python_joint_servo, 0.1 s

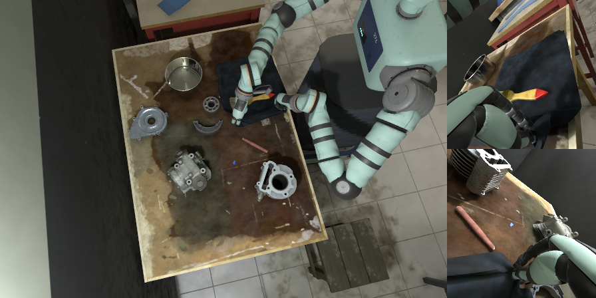R joints 66 7 -50 70 65 -73 25, 527 137 63, 0 -1 -100, 53 85 -1, 0, tips 14 44 103, 18 54 105, 3 44 104. L joints 41 54 -58 138 53 -85 73, 353 97 53, -4 0 -100, -79 61 3, 0, tips 13 -27 104, 18 -37 104, 3 -34 104. Torso joints 210. Base. Camera 633 538 1145, -3 -26 -97, -100 10 1
right.servo_j([1.160, 0.121, -0.872, 1.225, 1.142, -1.278, 0.436])
right.gripper.move(0.000)
right.move_thumb(0.014, 0.044, 0.103)
right.move_index(0.018, 0.054, 0.105)
right.move_middle(0.003, 0.044, 0.104)
left.servo_j([0.714, 0.935, -1.018, 2.401, 0.927, -1.483, 1.272])
left.gripper.move(0.000)
left.move_thumb(0.013, -0.027, 0.104)
left.move_index(0.018, -0.037, 0.104)
left.move_middle(0.003, -0.034, 0.104)
torso.move(0.210)
base.move(0.000, 0.000, 0.000)

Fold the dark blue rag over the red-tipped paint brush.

right.servo_j([1.127, 0.185, -0.832, 1.307, 1.192, -1.270, 0.415])
right.move_thumb(0.016, 0.067, 0.091)
right.move_index(0.017, 0.038, 0.099)
right.move_middle(0.004, 0.038, 0.101)
left.servo_j([0.778, 0.873, -1.033, 2.401, 0.992, -1.621, 1.354])
left.move_thumb(0.016, -0.051, 0.093)
left.move_index(0.015, -0.022, 0.095)
left.move_middle(0.004, -0.030, 0.100)
